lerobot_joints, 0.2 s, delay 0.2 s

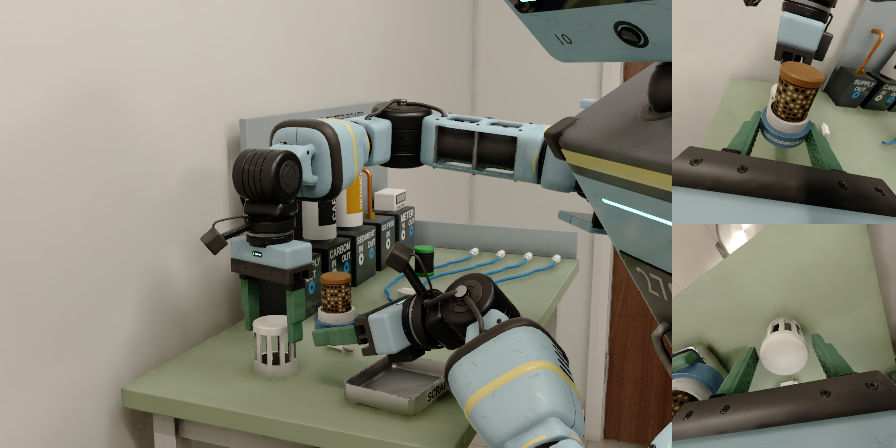R joints 131 44 -102 93 96 -84 8, 559 -255 62, 0 0 -100, 65 -76 0, 72. L joints 75 5 -71 111 -3 -58 -133, 481 -179 78, 67 -69 -28, -71 -70 1, 57. Torso joints 333. Base. Camera 624 784 412, -14 -97 -20, -99 15 -1
{"right_j1.pos": 131.4, "right_j2.pos": 44.1, "right_j3.pos": -102.3, "right_j4.pos": 93.3, "right_j5.pos": 96.5, "right_j6.pos": -84.1, "right_j7.pos": 7.7, "right_grip.pos": 66, "left_j1.pos": 75.4, "left_j2.pos": 4.7, "left_j3.pos": -71.4, "left_j4.pos": 111.2, "left_j5.pos": -3.2, "left_j6.pos": -58.5, "left_j7.pos": -132.7, "left_grip.pos": 51, "t1.pos": 332.6, "forward.pos": 0.0, "left.pos": 0.0, "turn_left.pos": 0.0}

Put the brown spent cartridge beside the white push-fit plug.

{"right_j1.pos": 137.8, "right_j2.pos": 47.3, "right_j3.pos": -98.5, "right_j4.pos": 96.0, "right_j5.pos": 100.2, "right_j6.pos": -86.1, "right_j7.pos": 7.7, "right_grip.pos": 60, "left_j1.pos": 75.4, "left_j2.pos": 4.8, "left_j3.pos": -71.4, "left_j4.pos": 111.2, "left_j5.pos": -3.2, "left_j6.pos": -58.4, "left_j7.pos": -132.6, "left_grip.pos": 42, "t1.pos": 332.7, "forward.pos": 0.1, "left.pos": -0.1, "turn_left.pos": 0.0}
